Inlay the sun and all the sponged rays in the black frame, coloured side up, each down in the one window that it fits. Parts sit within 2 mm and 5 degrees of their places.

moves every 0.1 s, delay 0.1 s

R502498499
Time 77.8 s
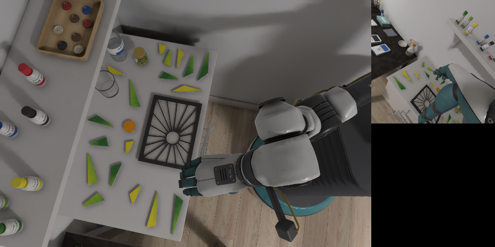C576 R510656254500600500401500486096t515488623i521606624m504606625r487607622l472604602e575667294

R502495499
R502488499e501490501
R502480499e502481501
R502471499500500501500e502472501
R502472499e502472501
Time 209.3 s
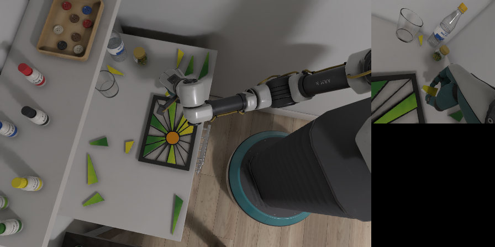C576 R488743349501600503442498581009t515529624i516563625m507545563r490543556l478542551e579715332

B486497487
hold
hold
hold
hold
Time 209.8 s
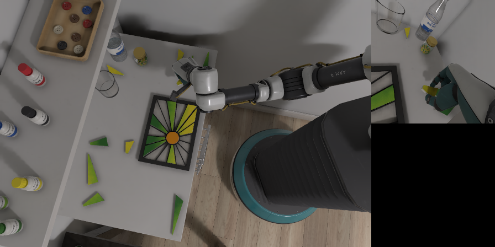C576 R490743351501600503443498582009t515529624i516563625m507545563r490543556l478542551e583714334

hold
hold
hold
hold
hold
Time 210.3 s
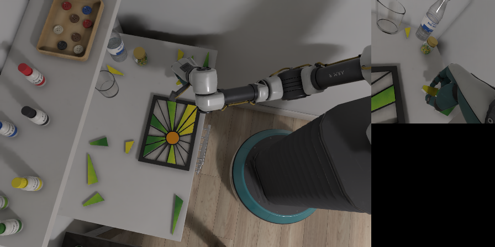C576 R491743353500600503443498582009t515529624i516563625m507545563r490543556l478542551e584714335

hold
R501499488501504499500t502511497
R503500475501509498500
R505500458502516497500
R505500446502520496500
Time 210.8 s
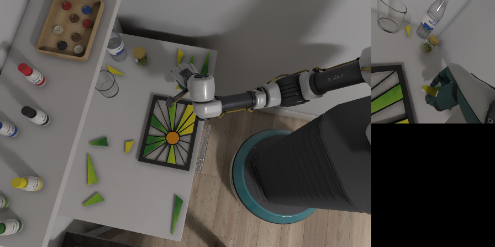C576 R492743344503600504453498588009t516529624i516563625m507545563r490543556l478542551e581714325

R505501439502522495500
R505501438502522495500
R505501440502522495500
R505502441501522495500
R506504446500521495500
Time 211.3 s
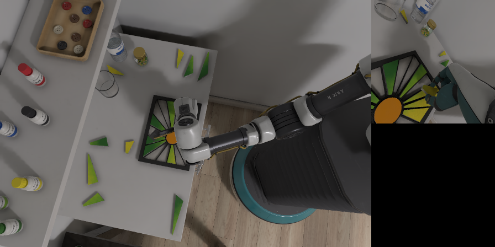C576 R494745314513599504489498599009t516529624i516563625m507545563r490543556l478542551e570703299

R505505452500519496500
R504504468500512497500
R503502485500506499500
R503501496
hold
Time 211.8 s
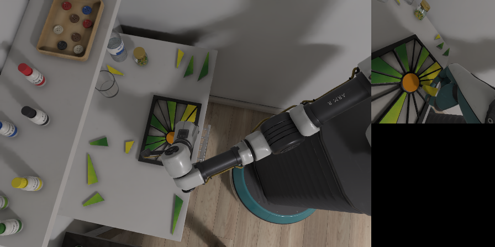C576 R496747300518598501508497600009t516529624i516563625m507545563r490543556l478542551e564694291

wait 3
R501499500
hold
hold
R501498500
hold
hold
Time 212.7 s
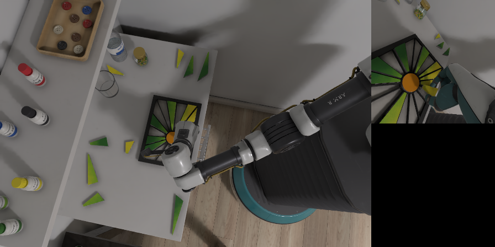C576 R496747300518598501508498600009t516529624i516563625m507545563r490543556l478542551e563694291

R501501499500499500500
R502503498500498499500
R503504498
R502504499500499500500
R500503500
R498501500
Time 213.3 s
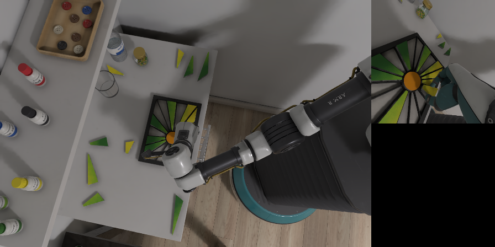C576 R496750300519598501506498600009t516529624i516563625m507545563r490543556l478542551e564694291

R497499499
hold
hold
R501499500
hold
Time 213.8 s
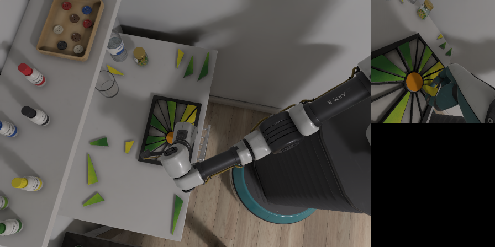C576 R495750300519598501506497600009t516529624i516563625m507545563r490543556l478542551e562692291

Rt500508498i501491497
Rt500503499i500497499
Rt500499500i500501500
Rt500497500i500504500
Rt500497500i500504500
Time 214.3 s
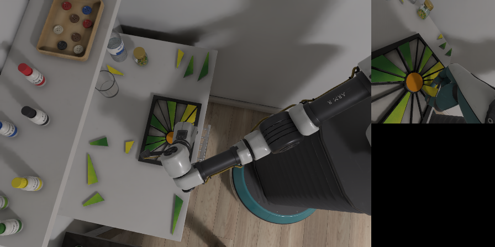C576 R495750300519598501506498600012t516527624i516563625m507545563r490543556l478542551e562693291

hold
Rt500499500i500503501
hold
hold
R502494500i500503500
R501489503500498501500
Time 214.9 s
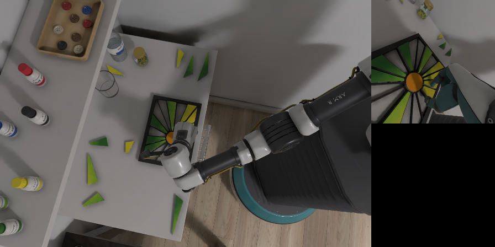C576 R495750300519598501506498600016t516525624i516567626m507545563r490543556l478542551e562693291

R500486518500491502500m500499503r500498502l500499502
R499488535500483502500m500499506r500499504l500499503
R499492551500476503500m500500507r500498507l501498506
R498496559500471504500t499500500m500500506l500500504
R498498562500469504500i499499500m500500506r500500504l500500502
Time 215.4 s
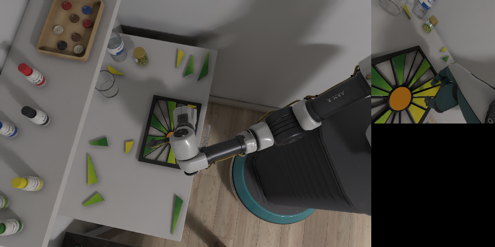C576 R494746319513599505475498597017t516525624i516569625m507544570r490541562l478540556e573707303

R497498560500470504500m500500502r500500502l500500502
R498497549500475504500m499500502r500500502
R499498536500481503500m499500502
R500498519500490502500m500500502r500500502l500500502
Rr500499501
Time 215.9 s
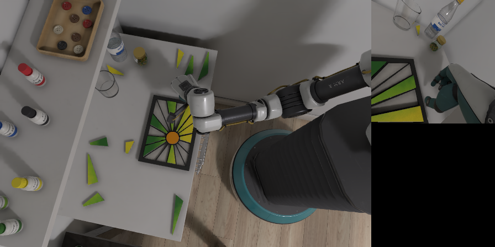C576 R492746341506599509441496580016t515525624i515568625m506544574r490541565l478540558e583715323

Rr500499501
R501498498500500500500l501499501
hold
R501499500
Rt500499500i500502500
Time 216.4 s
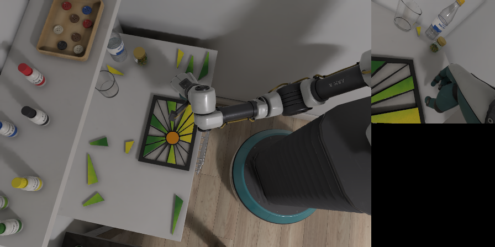C576 R492745341505600508440496580016t515525624i515568625m507544574r490540566l479539560e583715323

Rt500492502i500511502
Rt500479502i500524502
Rt500469500i500531499
Rt500471497i500526496
hold
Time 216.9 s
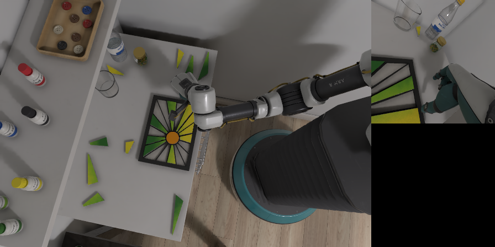C576 R492746341505600508440496580061t515496625i515600626m507544574r490540566l479539560e583715323

hold
hold
hold
R501498504500498500500t500511501i500489501
R501499509500496501500i500489502
R500500515500493501500t500513501i500487501
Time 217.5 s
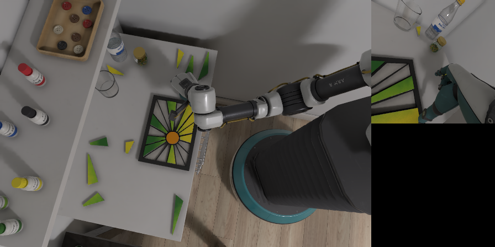C576 R492746342505600509439496579063t515493624i515599625m507544574r490540566l479539560e584716325

R500500518499491501500t500510496i500488491
R500499521499489501500t500512490i500489489
R500500521499489501500t501513483i501489483
R500500522499489502500t501509486i502490489
R499500521499490502500t501511491i502490494
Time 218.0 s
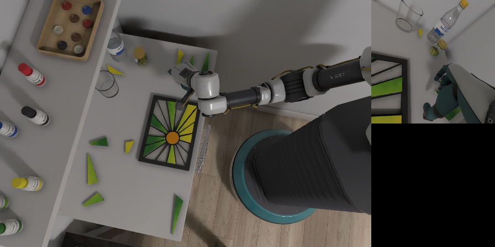C576 R491747353502600507426496567031t516515610i516578609m507544574r490540566l479539560e588716339

R500501521499490501500t501511497i501490499
R500500521499490501500t501510499i500495500
R500500522499489501500t500502499i500495499
R499501521499489501500
R499500521499489502500t500498500i500498500
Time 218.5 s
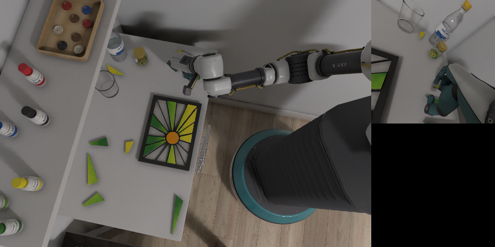C576 R491748363499600506416496554016t517525606i517568608m507544574r490540566l479539560e592712354

R499500521499490502500t500502500
R500500522499490501500t501503500
R499501522499490501500t500501499i500498499
R500502521499489501500t501503499i501496498m500500498r500500498l500501498
R499504521499489501500t500501500i500499500m500499500r499500500l500501500
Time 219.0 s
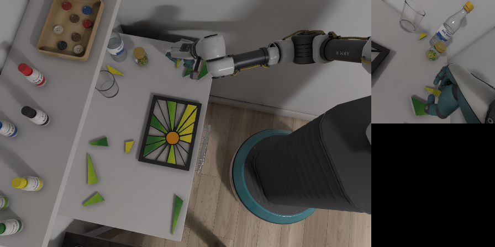C576 R490749375496600503407495536014t517526606i518566607m507544574r490540566l479539559e596705368

R499507520499490501500t500503500i500498500m500500499r500500499l500500499
R500510518499492501500t500500501i500502501m500500501r500500501l500500501
R500510511499495500500
R500508505
R500504500500499500500
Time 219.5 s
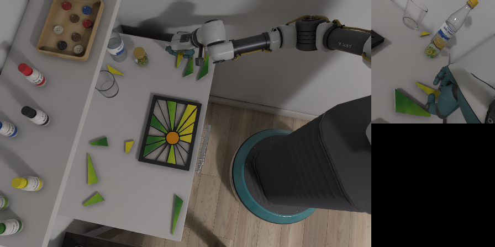C576 R489754383495600501403495525012t517527606i518566608m507544574r490540566l479539559e596701373

hold
hold
hold
R501502498
R500506498
R500507498
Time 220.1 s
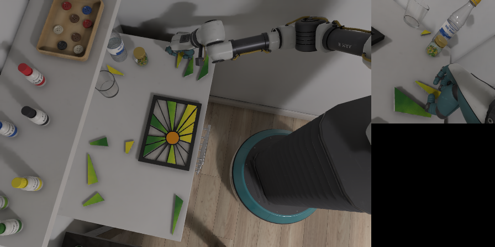C576 R490756383495600501403495524013t517527607i518566608m507544574r490540566l478539559e596702372

R500505499
R501503499
R501501499
R501501499
Rt500505500i500495500
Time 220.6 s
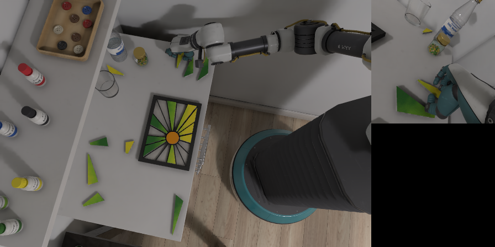C576 R489758382495600501403495524013t517527607i518566608m507544574r490540566l478539559e596703371

hold
Ri500495500
Rt501502500i501495500
Rt500501500
Rt500499499i500498499
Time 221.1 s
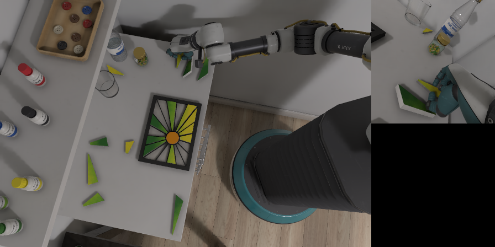C576 R489758383495600501403495524006t517531607i518561608m507544574r490540566l478539559e595703371

Rt500502498i500497498m500500498r500500498l500500498
Rt501504497i501495497m500500497r500500497l501500497
Rm500500497
Rt501506498i501493497m500500497r500500497l501501497
Rm500500497r500500497
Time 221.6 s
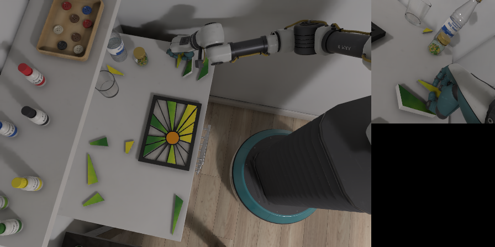C576 R489758383495600501403495524005t518532606i518561608m507544571r490540563l479540557e596703371

Rm500500497l500500498
Rm500500497r500500497l500500498
R501498499
R501489498m500500497r500501497l500501498
R500479493500498500500t500505497m500500497l500501498
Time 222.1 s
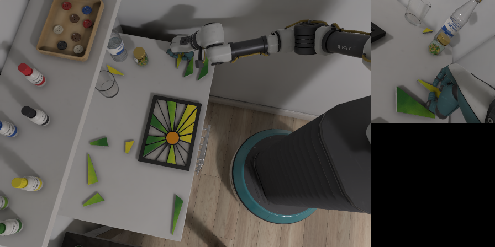C576 R489758382495600501403495524005t518532607i518561608m507544567r490540559l479540554e596703372

R498473473500492500500t500503498i501496498
R497474451500485500500t500502498r499502500
R498481433500479499500m500500501l500500501
R501488426500476498500m500500502r500501501
R507492427500474498500r500500501
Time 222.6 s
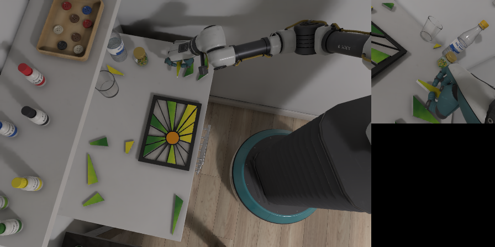C576 R489747359496600500400496498005t518532607i518560608m507544565r490542558l478541553e595706366

R513493431500474498500l501499501
R520493439500474499500
R526493445500474499500t500503498i501495498
R533493451500473498500m500500499r500500499l500501499
R537493457500474498500t500504497i501494497m500501498r500501498
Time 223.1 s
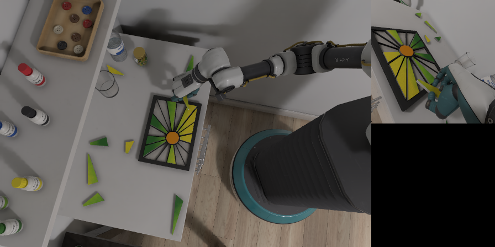C576 R497745331498600500409498459005t518532607i518560608m507544566r490542559l479540553e597713355

R535494468500478498500t500505497i501493497l500501498
R529496478500484499500t500506497m500501498r500501498
R517497489499491499500
R507499496t500505498i501494497
Rt499502498i500496497
